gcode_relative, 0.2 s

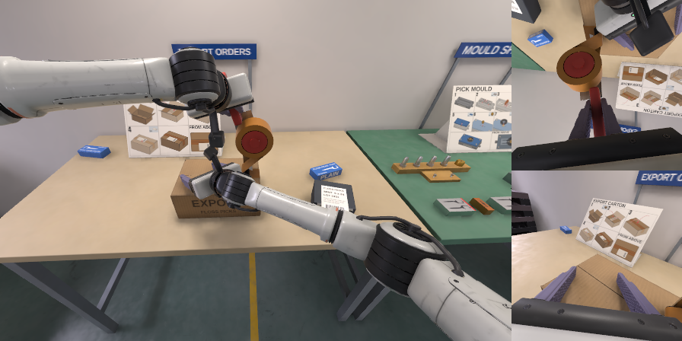R 650 219 970, 69 60 -40, 66 -75 0, 96. L 675 99 1170, 86 -5 -50, -11 96 -27, 22. Base. Head 4 38. Camera 154 5 1372, 79 5 -61, 7 -100 0

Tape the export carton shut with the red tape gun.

T2 G91 G1 X-3.2 Y28.1 Z-1.6 A-3.2 B-0.4 C-0.2 S0.5
